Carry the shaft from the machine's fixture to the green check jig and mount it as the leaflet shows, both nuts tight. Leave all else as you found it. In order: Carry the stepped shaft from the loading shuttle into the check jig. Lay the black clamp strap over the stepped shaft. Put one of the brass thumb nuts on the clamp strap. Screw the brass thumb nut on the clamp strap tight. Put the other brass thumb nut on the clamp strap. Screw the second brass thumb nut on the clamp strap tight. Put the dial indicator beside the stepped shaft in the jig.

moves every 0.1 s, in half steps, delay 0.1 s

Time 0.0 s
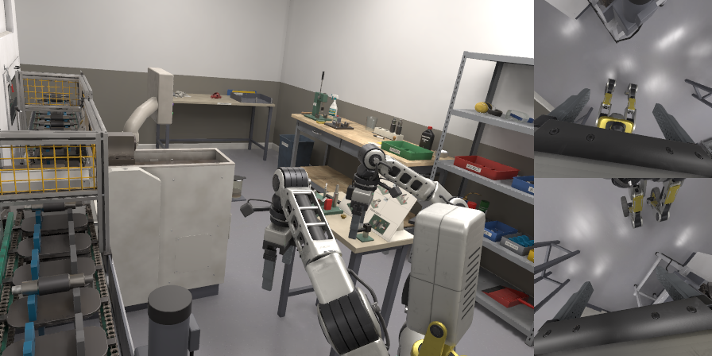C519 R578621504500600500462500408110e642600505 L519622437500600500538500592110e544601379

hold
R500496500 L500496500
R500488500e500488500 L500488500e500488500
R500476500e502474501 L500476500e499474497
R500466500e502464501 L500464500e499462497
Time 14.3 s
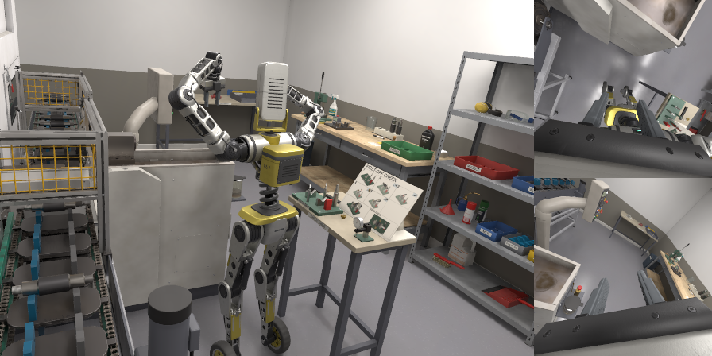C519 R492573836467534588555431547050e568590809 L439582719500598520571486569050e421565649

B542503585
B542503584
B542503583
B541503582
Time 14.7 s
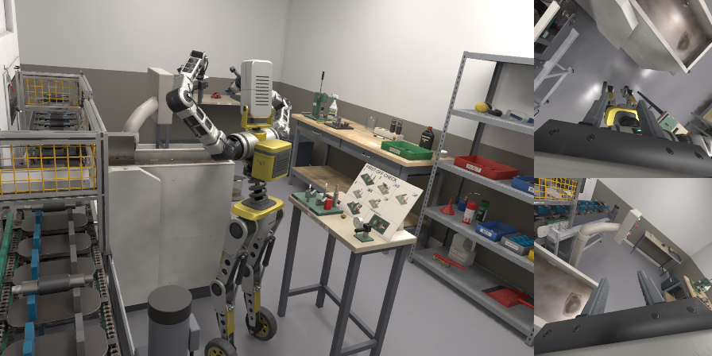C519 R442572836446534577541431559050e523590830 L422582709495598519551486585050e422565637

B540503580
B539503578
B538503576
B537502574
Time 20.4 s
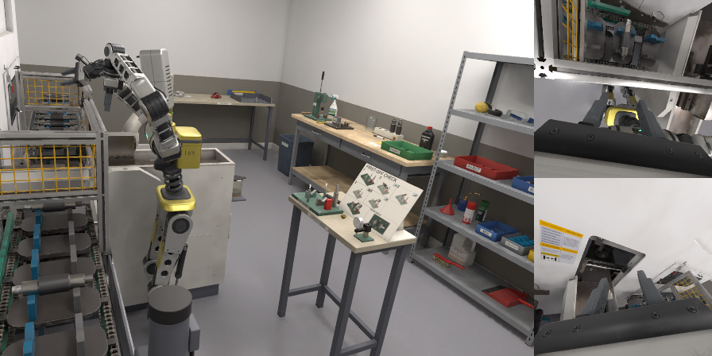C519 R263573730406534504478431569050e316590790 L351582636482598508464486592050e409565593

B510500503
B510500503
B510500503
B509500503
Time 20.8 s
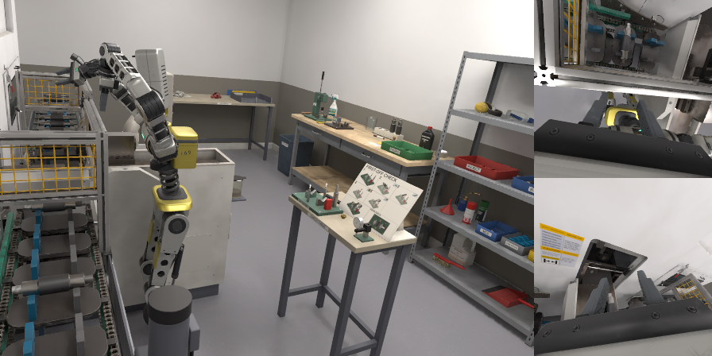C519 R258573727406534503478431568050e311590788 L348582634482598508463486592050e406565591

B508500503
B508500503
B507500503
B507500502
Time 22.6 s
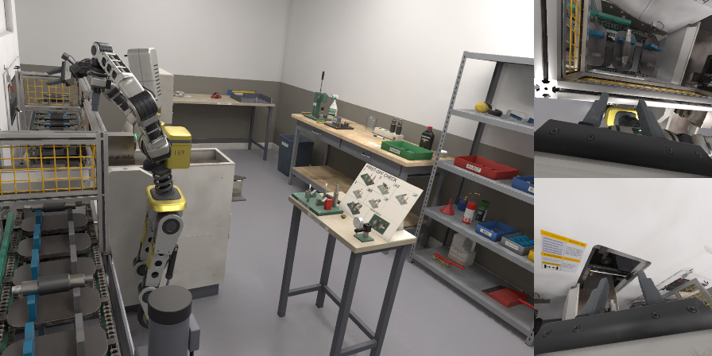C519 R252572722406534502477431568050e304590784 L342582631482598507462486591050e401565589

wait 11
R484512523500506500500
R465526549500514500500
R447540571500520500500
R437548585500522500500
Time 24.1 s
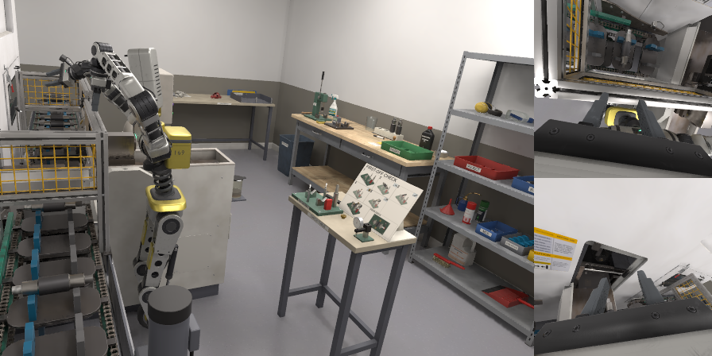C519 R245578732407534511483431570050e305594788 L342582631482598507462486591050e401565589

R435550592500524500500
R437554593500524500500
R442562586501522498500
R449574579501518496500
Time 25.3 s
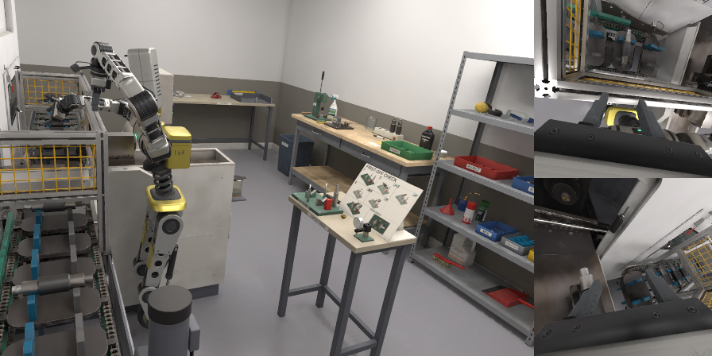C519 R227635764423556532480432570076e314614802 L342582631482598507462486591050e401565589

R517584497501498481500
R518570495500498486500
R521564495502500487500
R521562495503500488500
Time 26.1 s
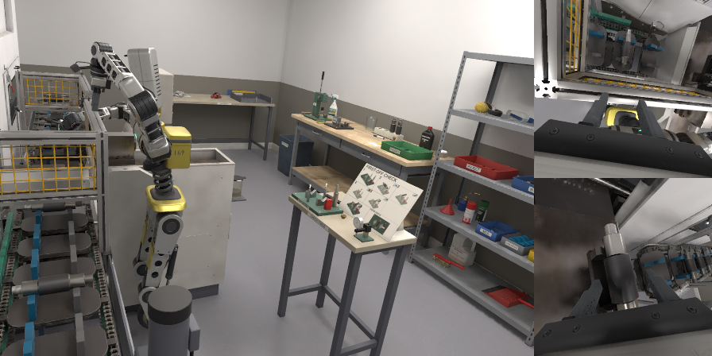C519 R234662762435569533466436569076e313618802 L342582631482598507462486591050e401565589

hold
R494508508508500506492
R492516516518500510500
R489518517524500511500
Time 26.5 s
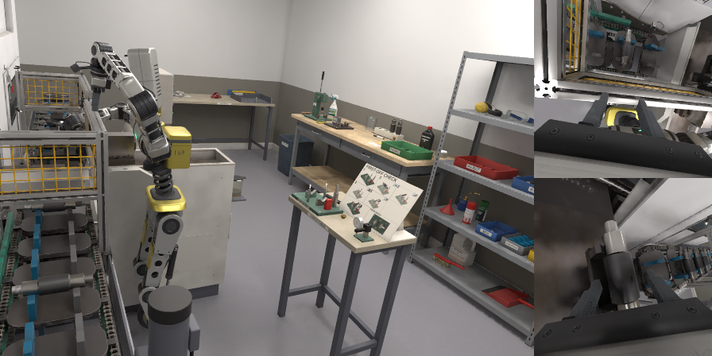C519 R233664764433564537468430564068e312618801 L342582631482598507462486591050e401565589

R485512514525500512500
R484510513525500512500
R484508513525500512500
R490504508516500508500
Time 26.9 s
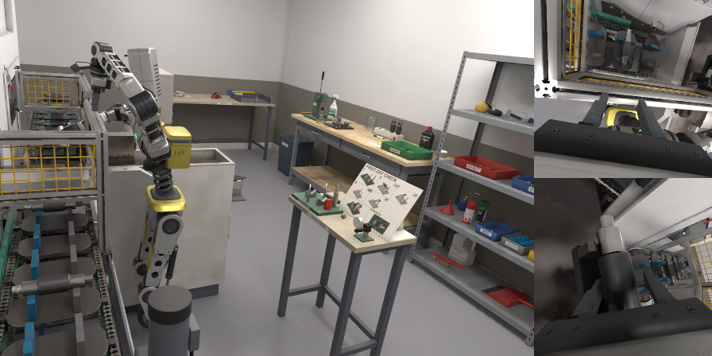C519 R230666767428550548475417549068e309620798 L342582631482598507462486591050e401565589

hold
hold
R501500498500500500460
R500500500500500500460
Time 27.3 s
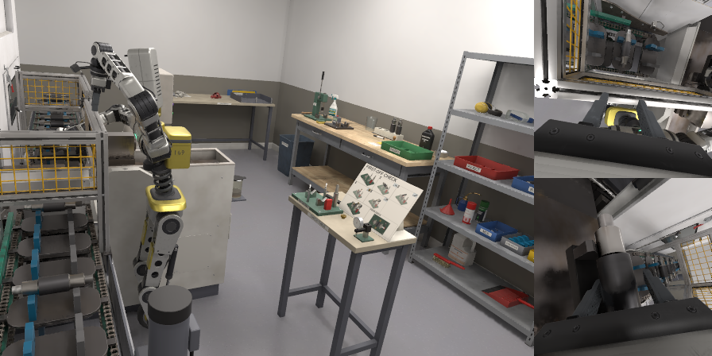C519 R230666767427547549477415547066e308620798 L342582631482598507462486591050e401565589

R500500500500498500460
R497492505499500502490
R497492505499500502490
R497492505501500503490
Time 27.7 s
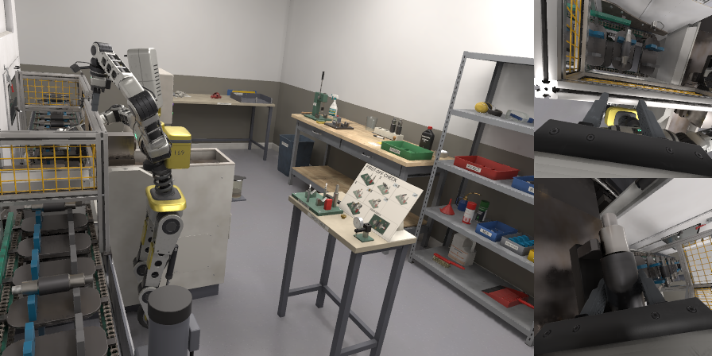C519 R230668767427548548476415548052e308620798 L342582631482598507462486591050e401565589

hold
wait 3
R494486505508500506500
R493482507518502510500
R489476505521500512500
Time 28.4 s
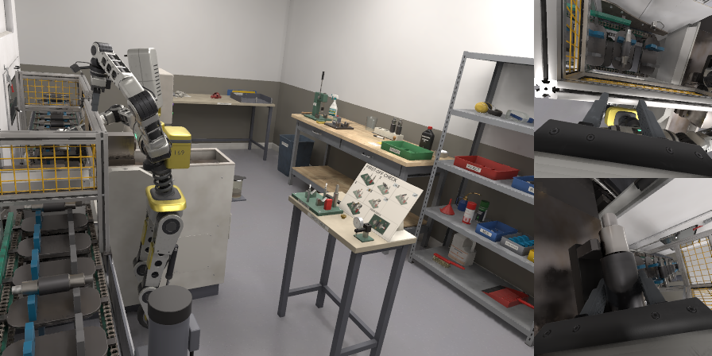C519 R230667767426544551478412543052e307621797 L342582631482598507462486591050e401565589

R485470504521500512500e486494488
R483466503518502512500e486492485
R484464502514504512500e486494485
R487464498511502512500
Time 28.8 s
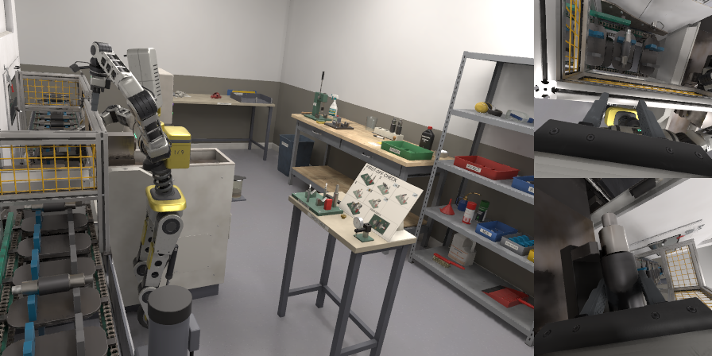C519 R227666767424534556481407531052e304620794 L342582631482598507462486591050e401565589

R487460498509502511500
R487456494507500512500
R487450494507498512500
R486438493507498514500
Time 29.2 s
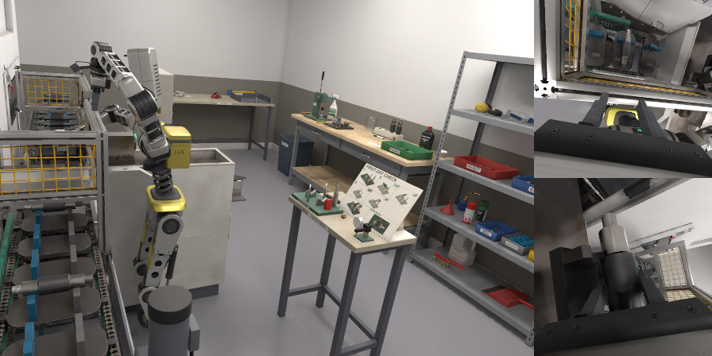C519 R226662768425529559483405525052e303620793 L342582632482598507462486591050e401565589

R486428493506498516500
R493426496505498513500
R501418498503500514500
R503406499499500519500
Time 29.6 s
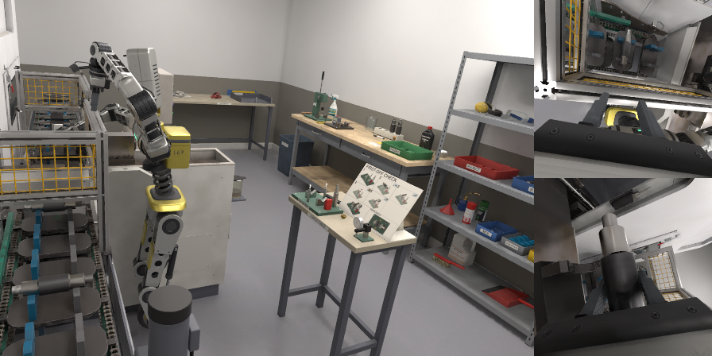C519 R224650768422522559490403522052e304618794 L342582631482598507462486591050e401565589

R501396498498500521500
R501390498495500521500
R502384497494500523500
R505380496494500520500
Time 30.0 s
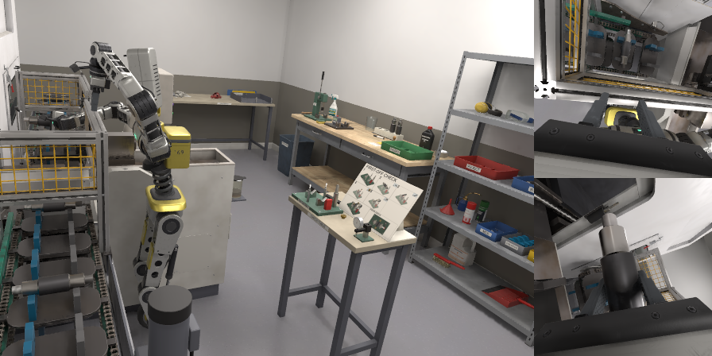C519 R223630768420514558502403525052e307615796 L342582631482598507462486591050e401565589

R503376495494500520500e504470501
R504372493495500518500
R506372492495500518500
R508370488495498518500
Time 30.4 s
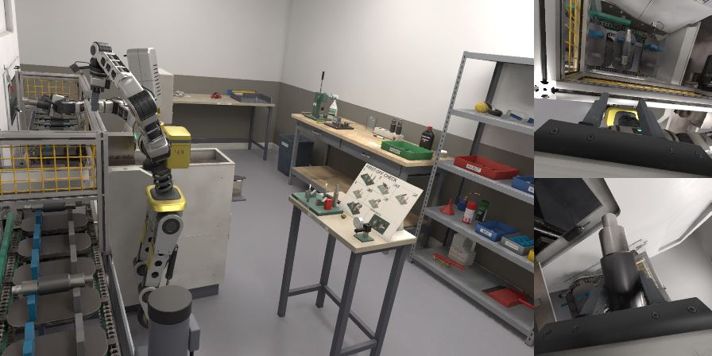C519 R223607767419509558511405530052e307609796 L342582631482598507462486591050e401565589

R511374483496496517500
R515384467496490517500
R522396447496482517500
R528416423495472514500e500470490
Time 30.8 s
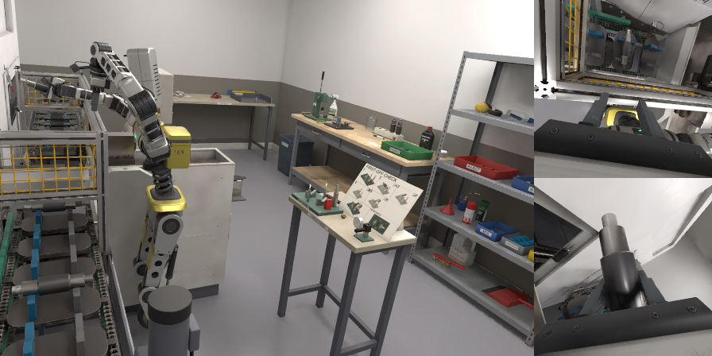C519 R225586761414504552516408535052e306604793 L342582631482598507462486591050e401565589

R537432407498464511500e501472491
R542446396499460509500e498478489
R543450394498460511500e496480488
R540454394498462511500e495480487
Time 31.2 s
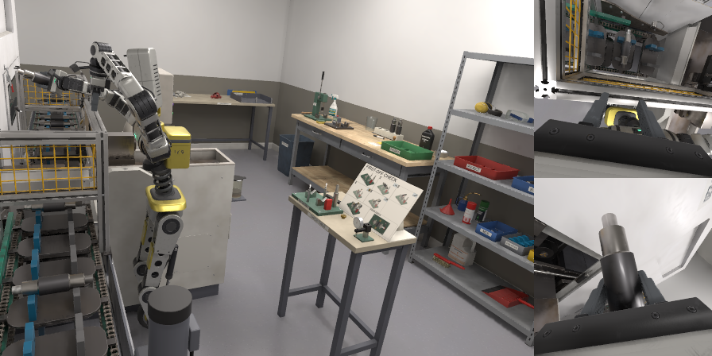C519 R232577739403501525509409540052e305599791 L342582631482598507462486591050e401565589

R540454399496462509500e494480484
R536458411497466508500e493484486
R532460428497472508500e495484487
R524468451498480506500
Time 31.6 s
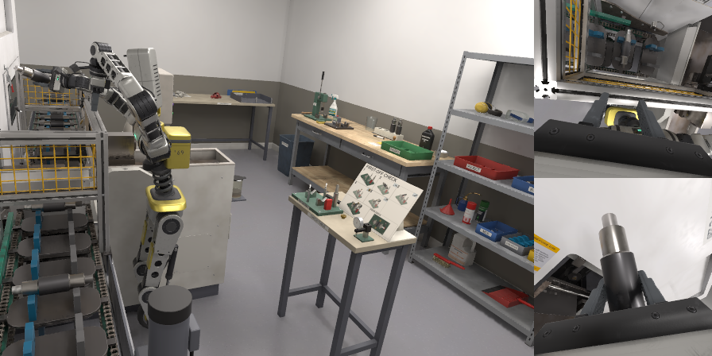C519 R239571719400498499501409542052e304595787 L342582631482598507462486591050e401565589

R519472469497488505500
R512478486497494505500
hold
hold
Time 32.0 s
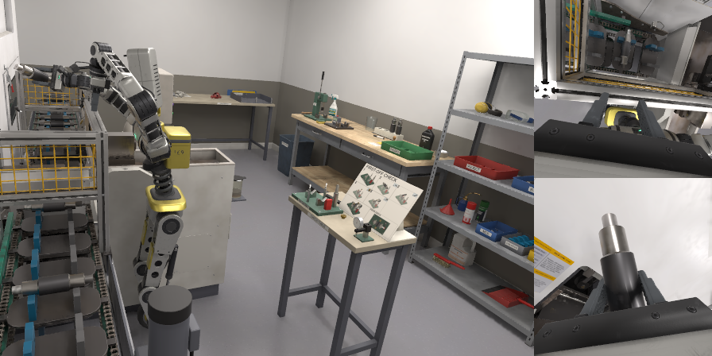C519 R241570714400498493499410543052e303594786 L342582631482598507462486591050e401565589

hold
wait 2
R507482500
R509478501
R512476501
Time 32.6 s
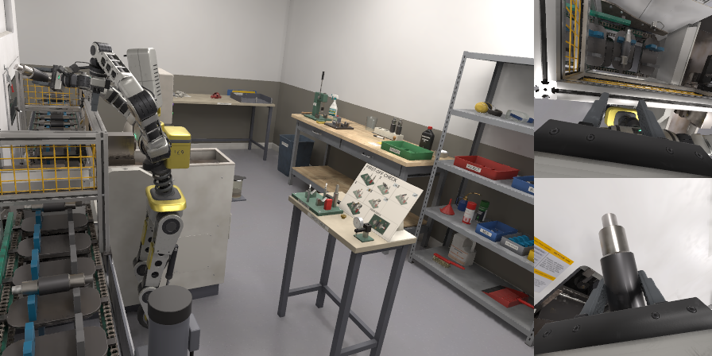C519 R241570714400498493499410543052e303594786 L342582631482598507462486591050e401565589

hold
hold
R507482500
hold
hold
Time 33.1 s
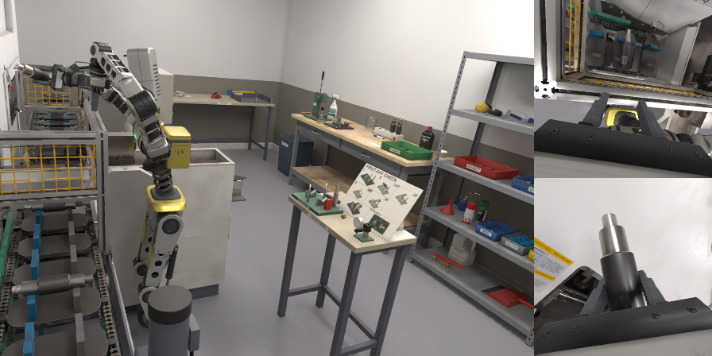C519 R242569714400498493499410543052e303594786 L342582631482598507462486591050e401565589

B495500498
B484500492
B471500486
B459501480
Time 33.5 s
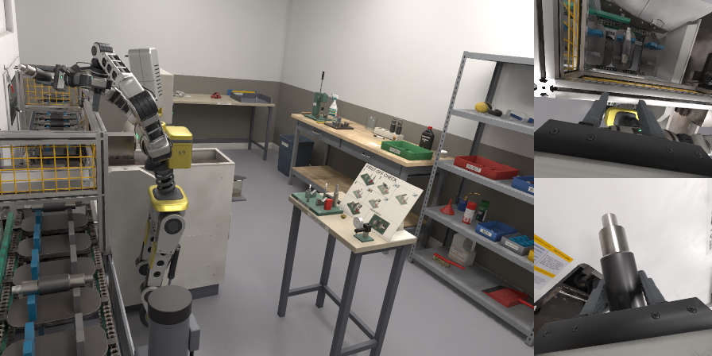C519 R247569719400498495499410543052e311594790 L345582634483598508464486592050e405565591

B449501476
R512480503 B442501472
R511482502498500506500 B439502470
B438502470
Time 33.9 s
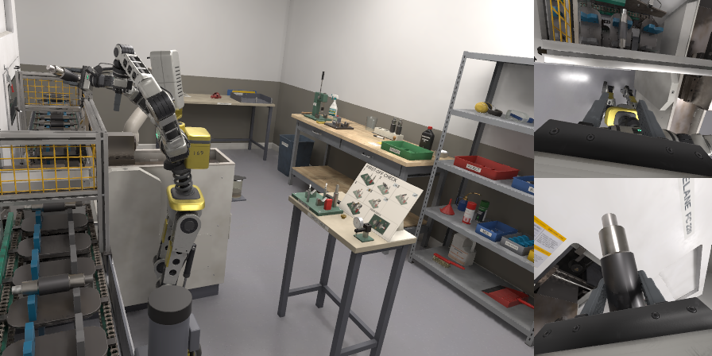C519 R273569741400498503504410543052e342594805 L364582647483598509471486595050e419565599

B440502471
L504500498 B445501474
B453501477
B463501482
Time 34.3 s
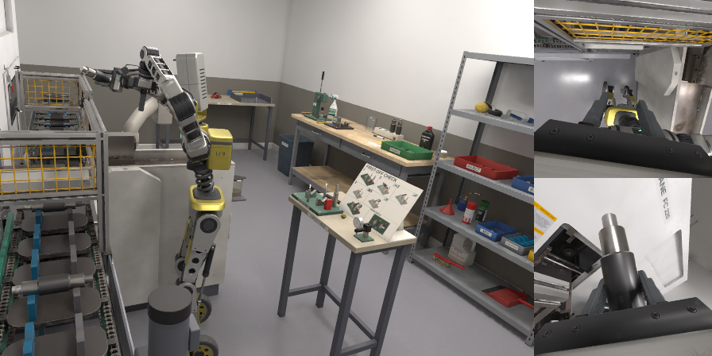C519 R301569759401497511507410543052e375594818 L384582659483598510479486597050e434565606

R499486494 B474501487
B487500493
B497500496
B499500494
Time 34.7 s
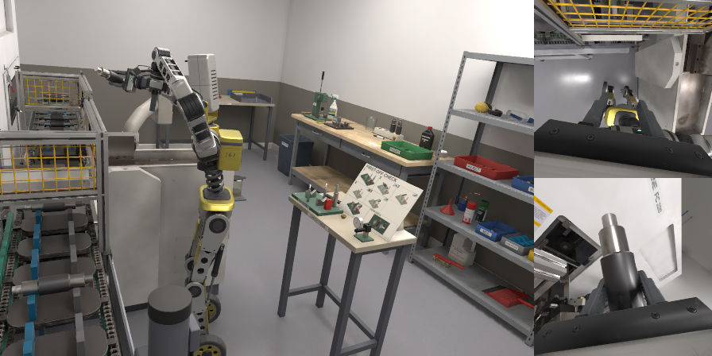C519 R310568764401497514509410542052e385594821 L390582661484598511482486597050e438565608

B497500487
B494500479
R514478505 B491500472
R509482504 B489500466
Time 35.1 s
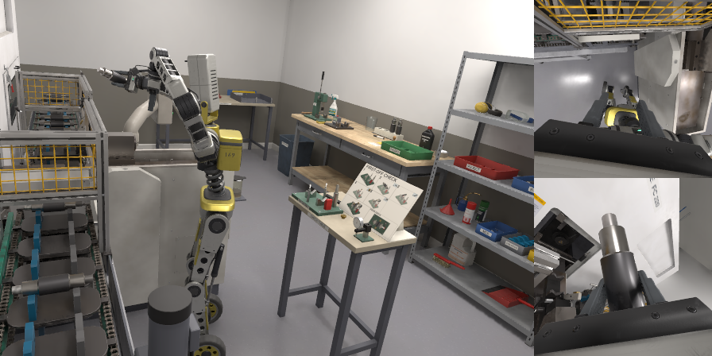C519 R314569773402497520511410542052e393594825 L388582665485598512488486598050e434565609

B488500460
B486501454
B484501448
R510482500 B483501443
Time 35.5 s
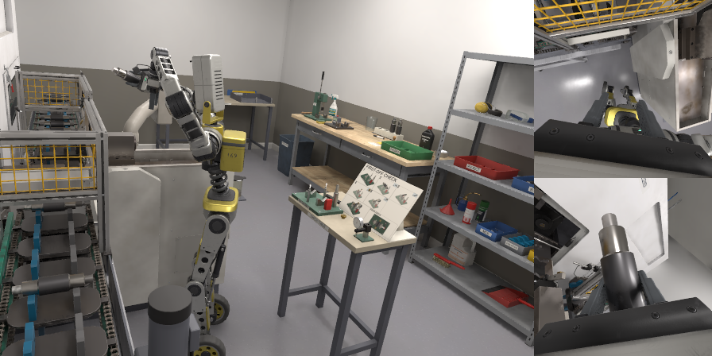C519 R329569792406498533516410540052e415594833 L388582675486598514501486599050e425565613

L506498499 B482501438
R507482500499502504500 B481501434
B480501430
B479501426
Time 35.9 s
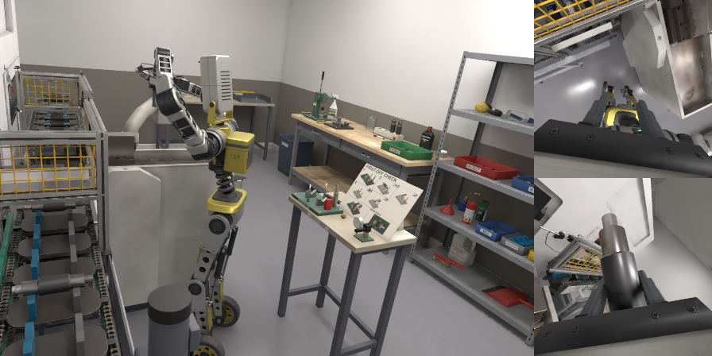C519 R356569816415498552524410536052e448594838 L390582690490598516521486597050e414565621

B477502423
B476502421
B476502419
B476502418
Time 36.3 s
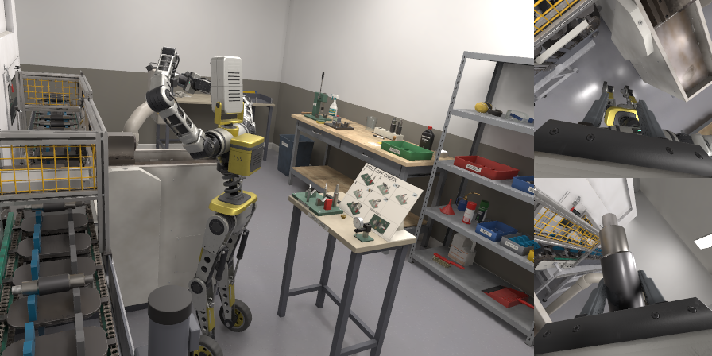C519 R394569837430498571532410529052e488594836 L396582706494598518544486589050e403565634

B476502417
B476502417
B476502417
B476502418
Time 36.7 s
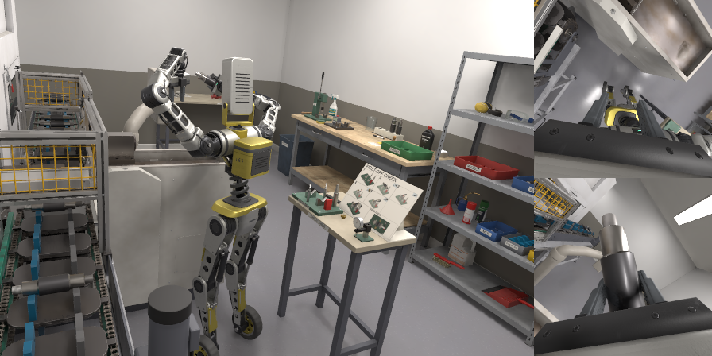C519 R438569848450498587539410520052e529594824 L406582721499598519565486575050e394565650

B477501420
B478501422
B478502425
B479502428
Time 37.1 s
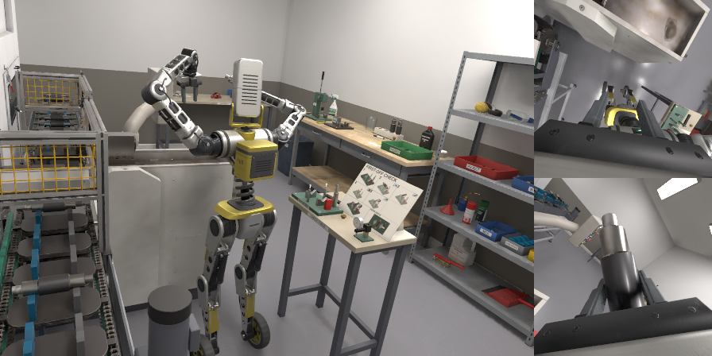C519 R480569849473498596542410510052e563594803 L419582733503598519581486557050e391565666

B480501432
R498482492503500502500 B481501436
R499484494 B483501441
B485501446
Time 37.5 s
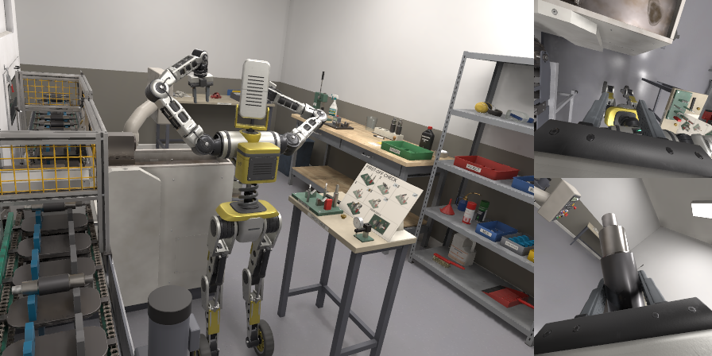C519 R514569841492498600544410502052e586594780 L432582740507598518591486540050e391565680

B486501451
B487500457
B489500463
R499484494 B491500469
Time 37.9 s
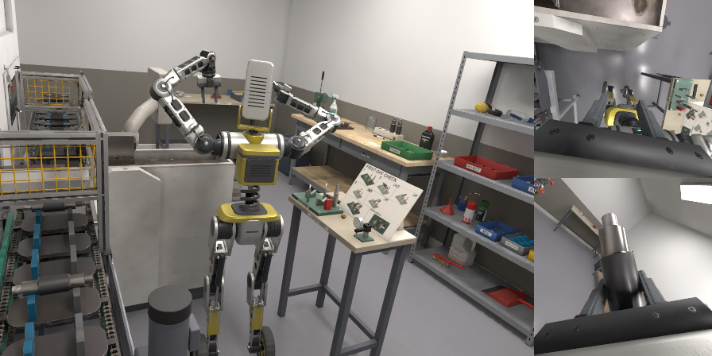C519 R537569831506498600543410496052e599594762 L441582743509598517595486527050e392565689

R496484495 B493500476
L496500495 B495500483
R495484497 B497500490
R496484495 B499500495
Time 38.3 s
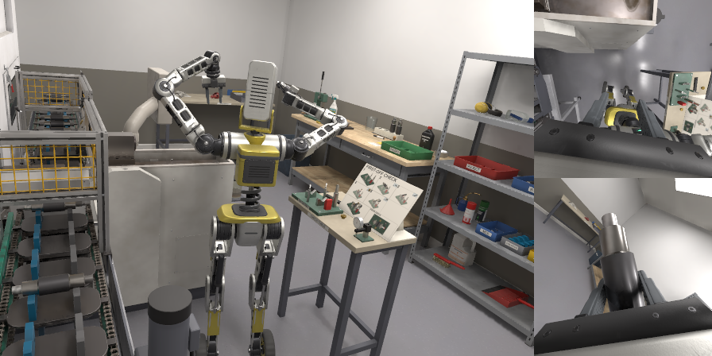C519 R545569827511498599543410493052e604594754 L445582743510598517597486521050e393565693

B501500495
B503500490
B505500482
B507500474
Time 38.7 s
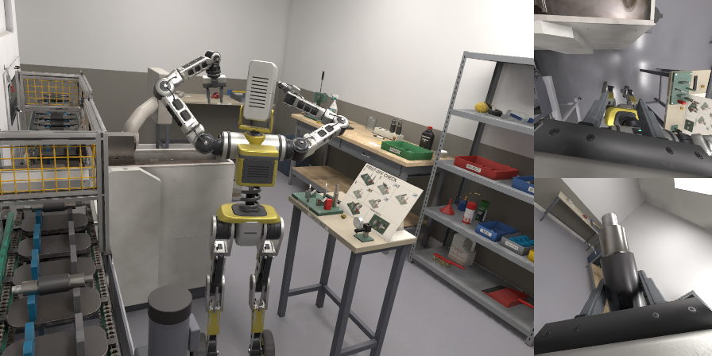C519 R549569827514498599543410492052e606594752 L446582746511598516597486518050e393565697

R503484495 B509500466
B510500460
B512499454
R500482493506500499500 B514499448
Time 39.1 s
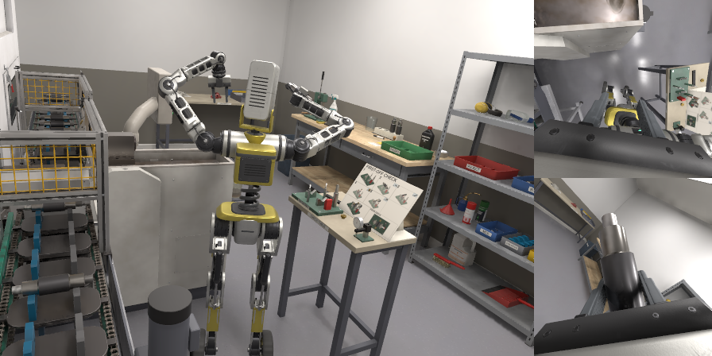C519 R565569824526498596542410487052e613594743 L454582757513598515599486507050e395565714

B515499442
B516499437
B517499433
B519499429
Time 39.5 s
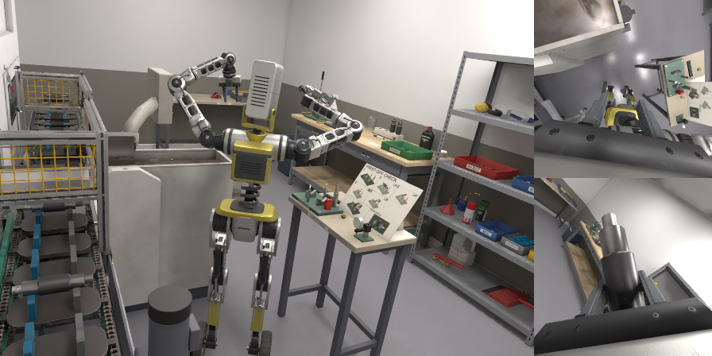C519 R590569816544498590538410479052e621594727 L468582771515598512598486488050e402565741

R499484494 L499498497 B520499425
R499484494 B520499422
R499484494506500499500 B520498420
R496482492 B521498419
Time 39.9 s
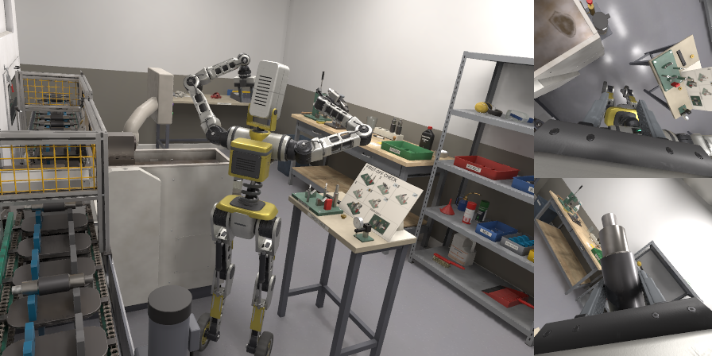C519 R619569800564498577532410471052e628594706 L489582786518598508593486465050e418565772

R496482492 B522498418
B522499418
B521499418
L495500497 B520498420
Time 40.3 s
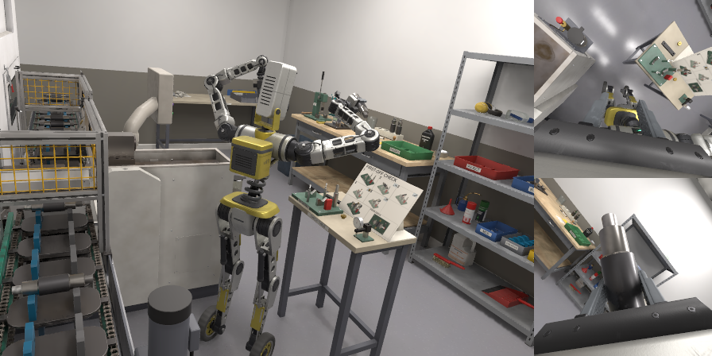C519 R644569776581498558524410464052e629594683 L515582795519598503581486443050e442565799

B520498422
B520499424
B519499426
B518499430
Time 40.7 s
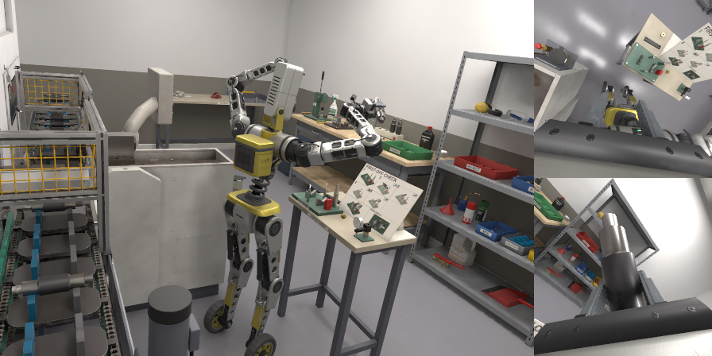C519 R661569749593498538514410459052e624594661 L540582797519598499565486425050e470565818

B517499435
L494498498 B516499440
R493482500502500497500 B514499446
B513499452
